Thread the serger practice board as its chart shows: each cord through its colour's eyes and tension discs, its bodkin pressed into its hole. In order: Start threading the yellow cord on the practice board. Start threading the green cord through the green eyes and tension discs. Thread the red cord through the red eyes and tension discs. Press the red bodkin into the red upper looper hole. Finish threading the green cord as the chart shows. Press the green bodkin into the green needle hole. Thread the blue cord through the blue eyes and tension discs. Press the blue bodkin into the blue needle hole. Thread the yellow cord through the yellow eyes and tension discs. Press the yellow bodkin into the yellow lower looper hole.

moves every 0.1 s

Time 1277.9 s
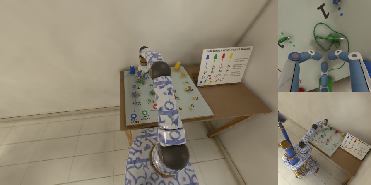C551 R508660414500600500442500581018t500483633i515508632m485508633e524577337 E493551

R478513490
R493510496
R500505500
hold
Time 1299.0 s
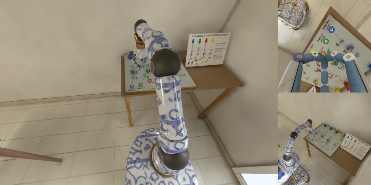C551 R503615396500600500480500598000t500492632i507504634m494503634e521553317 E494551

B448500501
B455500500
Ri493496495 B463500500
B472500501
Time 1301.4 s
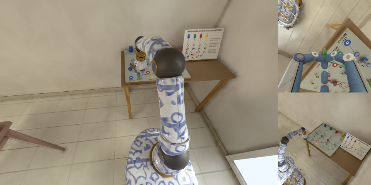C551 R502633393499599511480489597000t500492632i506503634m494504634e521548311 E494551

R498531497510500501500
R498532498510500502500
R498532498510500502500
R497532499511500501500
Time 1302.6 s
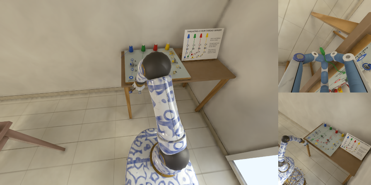C551 R499673395494589546482454587000t500492632i506503634m494503634e513555317 E494551

hold
R500500500
hold
hold
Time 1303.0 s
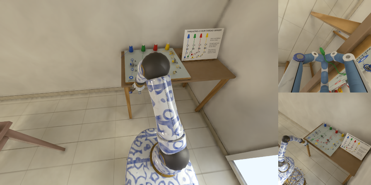C551 R499674396494589546482454587000t500492632i506503634m494503634e513555317 E494551

hold
hold
hold
Ri494497495m506496495
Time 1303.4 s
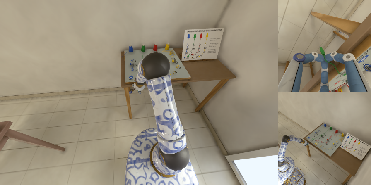C551 R499674396494589546482454587000t500492632i506503634m494503634e513555317 E494551

Rt500499499i498500497m502499497
Rt500491500i507505498m493504498
Rt500486501i513508499m487508499
Rt500487501i513508500m486508500
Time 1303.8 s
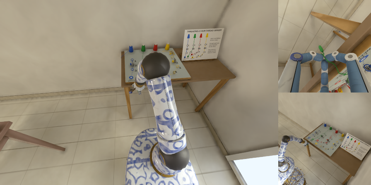C551 R499674396494589546482454587011t500485632i511507632m489506632e513555317 E494551

hold
hold
hold
R500500499
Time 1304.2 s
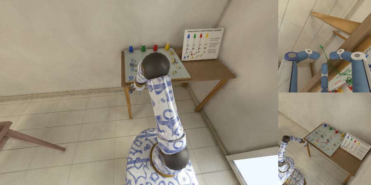C551 R499674396494589546482454587030t500477633i520512633m480512632e513555317 E494551

R501499495
R501498490
R501498488
R502499488
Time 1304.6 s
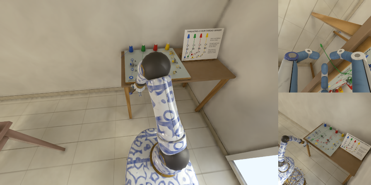C551 R499674392494588546482453587031t500477633i520512633m480512632e513554315 E494551

R502498488
R502498488
R502498488
R502498488
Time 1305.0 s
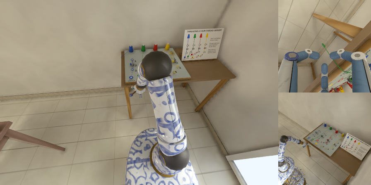C551 R500673387494588546482453587031t500477633i520512633m480512632e513551312 E494551

R501498488
R501499488
R502499488
R502498488
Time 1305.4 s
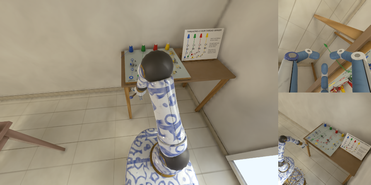C551 R501672382494588546482453587031t500477633i520512633m480512632e512549309 E494551

R502498488
R501498489
R501499493
hold
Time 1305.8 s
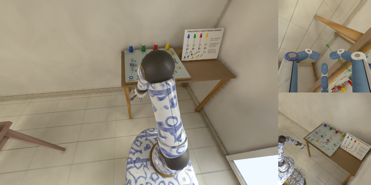C551 R501672377494588546482453587031t500477633i520512633m480512632e512547306 E494551

hold
hold
hold
hold
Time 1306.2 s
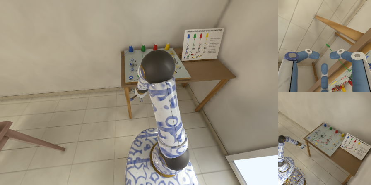C551 R502672377494589546482454587031t500477633i520512633m480512632e512547306 E494551

hold
hold
R500500500
hold
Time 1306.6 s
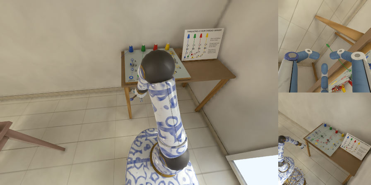C551 R502672377494589546482454587031t500477633i520512633m480512632e512547306 E494551

hold
hold
hold
hold
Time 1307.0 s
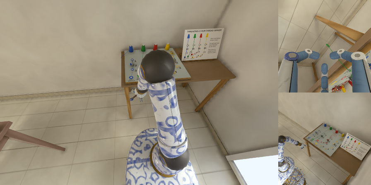C551 R502672377494589546482454587031t500477633i520512633m480512632e512547306 E494551

hold
hold
hold
hold
